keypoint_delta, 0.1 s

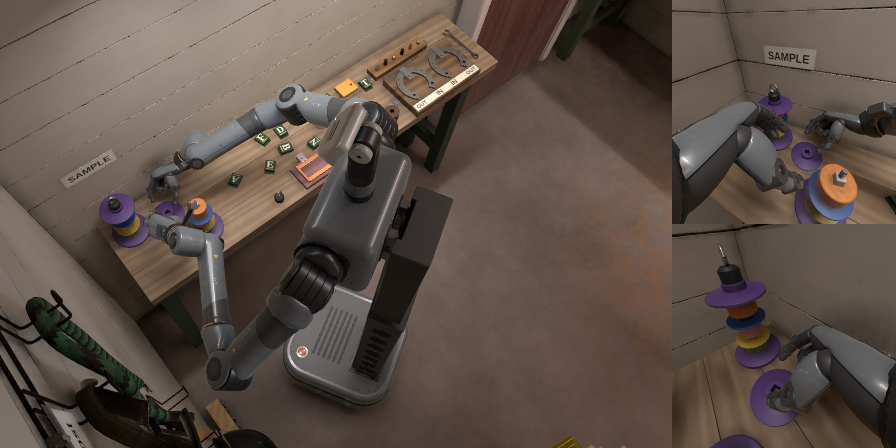R -480 1612 860, -7 77 -63, -97 10 23, 33, tips 17 12 124, 27 80 125, 6 44 75, -13 40 66. L -413 1484 728, 8 82 57, 99 0 -13, 68, tips 17 -4 124, 27 -89 125, 6 -89 125, -13 -40 66. Base. Camera 1685, 4 90 44, 100 -4 0

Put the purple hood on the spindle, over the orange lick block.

R506517492495500498488500505t500500500i500500500m500500499r500500499 L500500500504500499495500501t500500500i500500500m500500500r500500500 B500500500
